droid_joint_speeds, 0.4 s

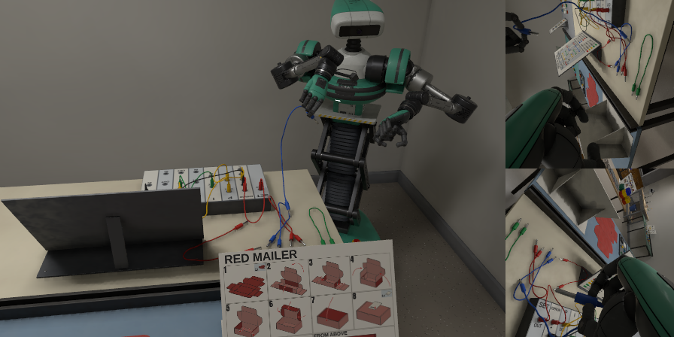R joints 96 4 -59 65 34 -98 21, 637 -25 359, 11 -41 -91, 97 24 1, 2, tips 18 34 106, 18 57 107, 6 45 63, -10 43 56, -22 42 51. L joints 46 64 -29 115 60 -50 -48, 592 266 272, 76 28 -58, -35 94 -1, 18, tips 17 -24 106, 17 -70 107, 7 -44 74, -10 -41 66, -21 -39 59. Torso joints 263. Base. Camera 2020 352 924, -81 -34 -48, -39 92 0

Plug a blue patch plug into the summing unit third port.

[0.11, 0.09, -0.07, 0.19, 0.03, 0.13, -0.57, 0.99, 0.000, 0.000, 0.000, 0.000, 0.000, 0.000, 0.000, 0.000, 0.000, 0.000, 0.000, 0.000, 0.000, 0.000, 0.000, -0.10, 0.02, -0.02, 0.15, 0.19, 0.18, -0.24, 0.81, 0.000, 0.000, 0.000, 0.000, 0.000, 0.000, 0.000, 0.000, 0.000, 0.000, 0.000, 0.000, 0.000, 0.000, 0.000, 0.000, 0.000, 0.000, 0.000]
